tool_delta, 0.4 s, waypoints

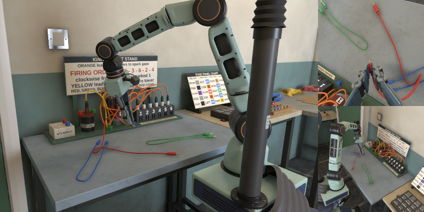R -114 272 924, 20 95 25, -26 30 -92, 11. Base. Camera 387, 0 23 97, 100 -2 0

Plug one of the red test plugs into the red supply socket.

R390492459498457531489
